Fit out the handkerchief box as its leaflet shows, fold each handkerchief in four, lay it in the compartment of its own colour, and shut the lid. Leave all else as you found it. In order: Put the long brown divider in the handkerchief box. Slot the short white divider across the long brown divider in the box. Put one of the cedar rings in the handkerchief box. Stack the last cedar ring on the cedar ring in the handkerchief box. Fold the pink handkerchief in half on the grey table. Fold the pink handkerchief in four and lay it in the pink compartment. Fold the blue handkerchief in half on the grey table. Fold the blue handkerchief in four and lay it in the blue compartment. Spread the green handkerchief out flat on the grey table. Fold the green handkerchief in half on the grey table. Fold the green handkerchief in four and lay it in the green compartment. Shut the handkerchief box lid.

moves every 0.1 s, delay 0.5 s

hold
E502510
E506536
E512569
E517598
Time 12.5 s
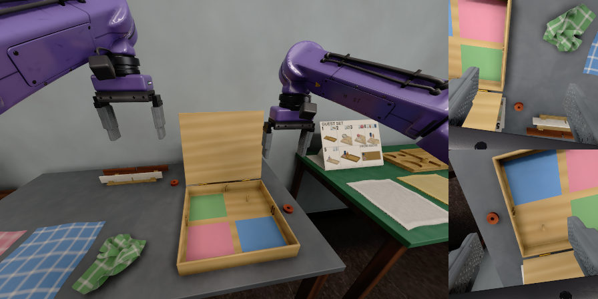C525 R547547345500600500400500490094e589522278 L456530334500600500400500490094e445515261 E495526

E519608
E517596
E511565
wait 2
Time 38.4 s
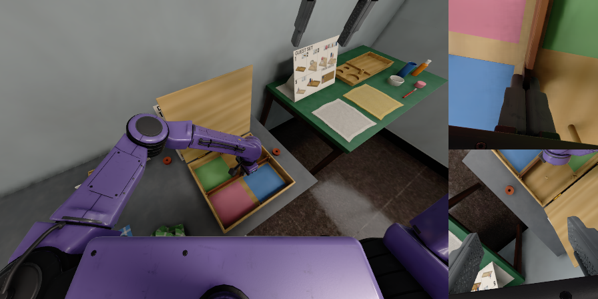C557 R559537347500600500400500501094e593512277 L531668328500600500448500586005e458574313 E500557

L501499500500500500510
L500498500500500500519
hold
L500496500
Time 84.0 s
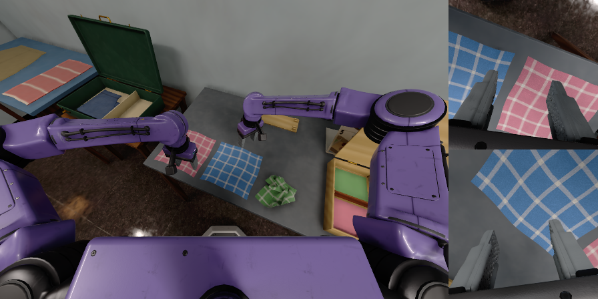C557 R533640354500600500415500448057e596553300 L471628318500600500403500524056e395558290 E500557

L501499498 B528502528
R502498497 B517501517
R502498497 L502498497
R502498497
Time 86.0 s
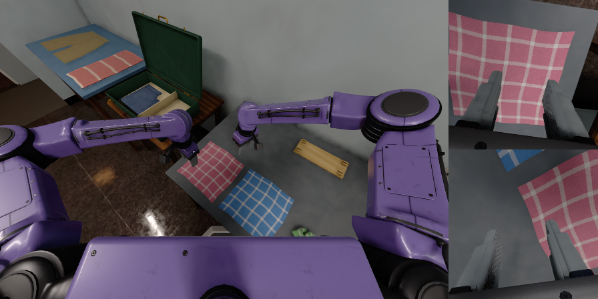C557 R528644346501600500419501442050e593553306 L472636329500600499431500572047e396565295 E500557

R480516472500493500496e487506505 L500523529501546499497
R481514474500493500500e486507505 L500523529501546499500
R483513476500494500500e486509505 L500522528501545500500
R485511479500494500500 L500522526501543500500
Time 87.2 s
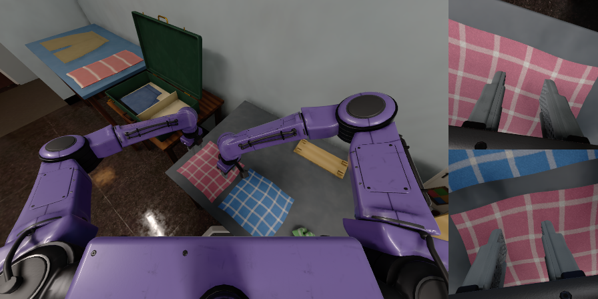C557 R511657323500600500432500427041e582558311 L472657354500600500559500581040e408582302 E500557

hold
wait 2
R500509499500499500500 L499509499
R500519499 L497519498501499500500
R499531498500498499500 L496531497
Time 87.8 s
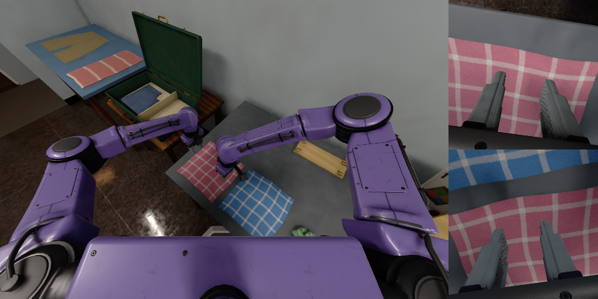C557 R510658321500600500433500426038e581559311 L472658356500600500567500574040e409584303 E500557

R499538498e490525504 L495537497501498500500e501518496
R499538497 L496538497
R500534498500499500500 L497534497
R500525499 L499525498
R500517500 L500516499
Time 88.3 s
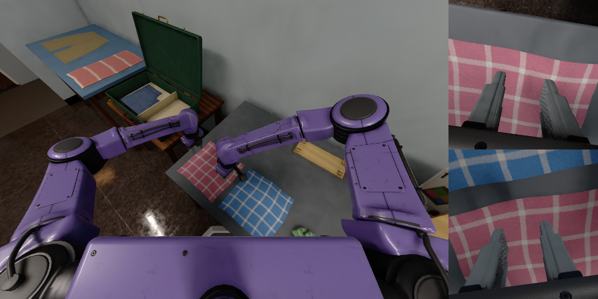C557 R510661321499600500434500425038e580560311 L471661356500600500566500575040e409585303 E500557

L500508500
hold
L500502500500500500497
hold
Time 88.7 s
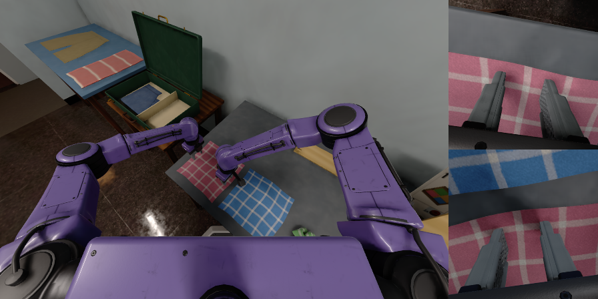C557 R510672320501600500435500424038e577567312 L470672355500600500565500576040e410590302 E500557

hold
hold
hold
hold
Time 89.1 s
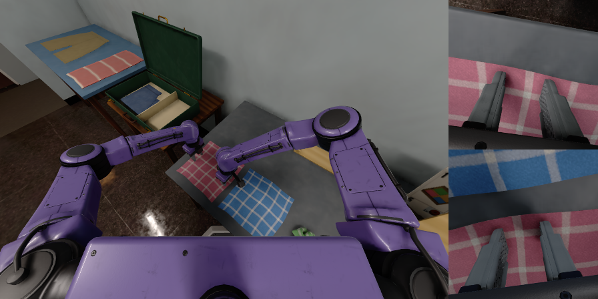C557 R509675321500600500435500424038e576569313 L470675355500600501565500576039e411591302 E500557

R501502499500500500490 L500502500500500500490
R501502499500500500490 L499502501500500500490
R501502499500500500490 L499502501500500500490
R501502500500500500490 L499502501500500500490
R501502500500500500490 L500502500500500500490
R501502500500500500491 L499502501500500500491
R501502500500500500492 L499502501500500500495
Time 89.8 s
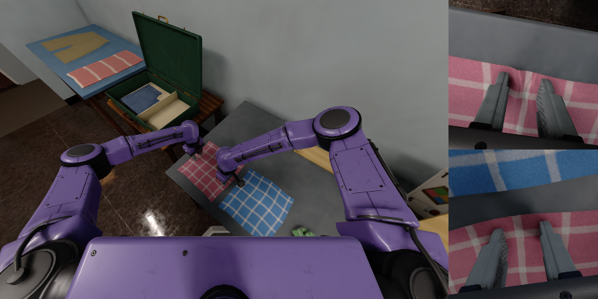C557 R509675321500600500435500424036e576569313 L470675355500600501565500576027e411591302 E500557

hold
R500502500500500500495 L500502500
hold
hold
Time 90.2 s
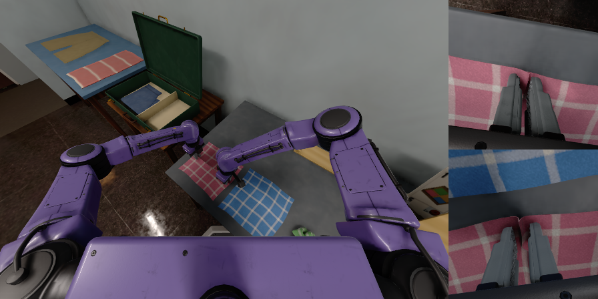C557 R510675321500600500435500424017e576569313 L470675355500600501565500576011e411591302 E500557

hold
R503493503 L502493503
R505482506e510490498 L505482506e501494502
R509468511e517481497 L509468511e504490505
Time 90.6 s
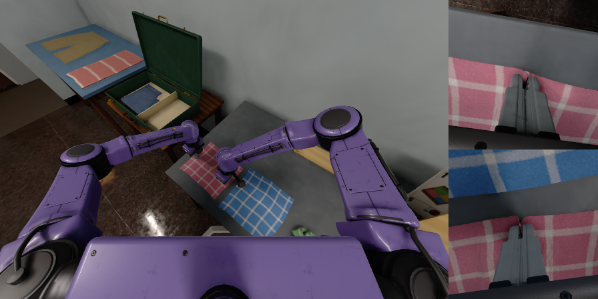C557 R510675321500600500435500424002e576569313 L470675355500600501565500576005e411591302 E500557

R512458515e522476495 L513457513500500500495
R516454518e524472493 L517453517
R519454522e524475492 L520453520
R522458526e525479491 L524458525
R525462530 L527462529
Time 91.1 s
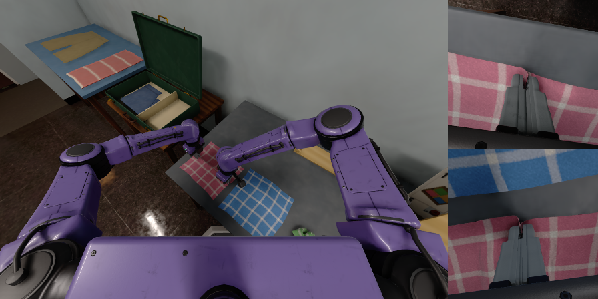C557 R510673321500600500435500424002e577568312 L470673355500600501565500576002e411590302 E500557

R528467533 L530466532
R529470534 L531469533
R527474531 L528473530
R521480525 L523479524
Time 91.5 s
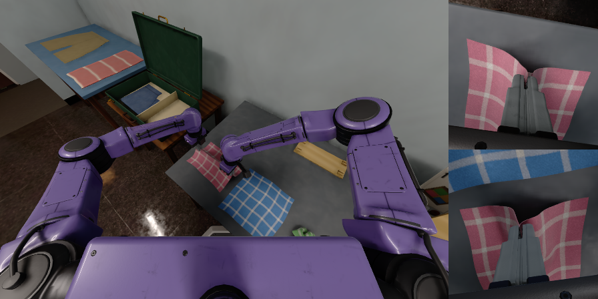C557 R514660326500600500435500424002e584560311 L475660360500600501565500576002e414586305 E500557

R509491512 L510491510
R496503497e497504502 L497502496
R486512484e490505505 L485512484
R480516477501500499500e487506506 L479516477501500499500
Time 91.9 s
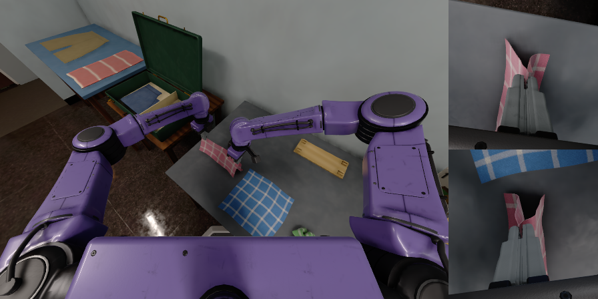C557 R523649335500600500435500424002e592555307 L484649369500600500565500576002e425581310 E500557

R477517473502500498500e482503507 L477518473501500498500
R476517471503500497500 L476518471502500497500
R476518471504500496500 L476519471504500496500e454511480
R476520472506500495500 L476520471505500495500
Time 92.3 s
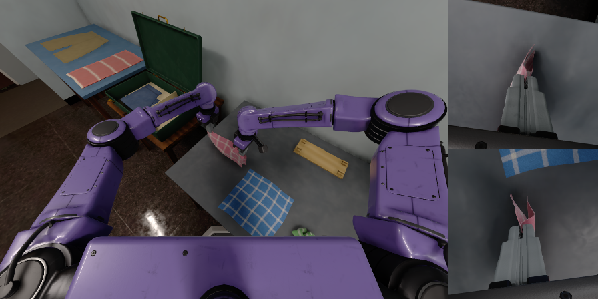C557 R527645341500600500435500424002e594553306 L488644374499600501565500576002e432579312 E500557

R477521473507500494500 L477521473507500493500
R478522474509500493500 L478522474508500492500
R480523476510500492500e453504506 L480523476510500491500
R481524477511500492500e451506504 L481524477510500491500
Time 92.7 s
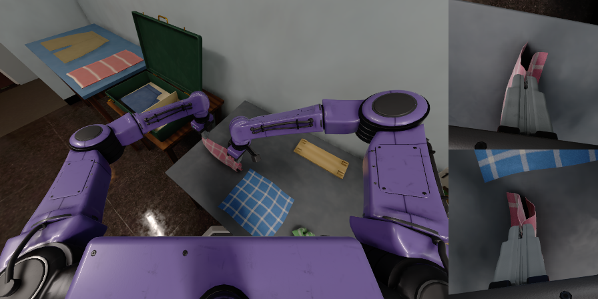C557 R521650334502600502435502424002e590555308 L482649367501600502565498576002e421581309 E500557

R483524479511500491500 L483524479511500491500
R483523480511500491500 L484524480511500491500
R485522482510500491500 L485523482510500491500e472512467
R486521484510500492500 L486522483510500491500
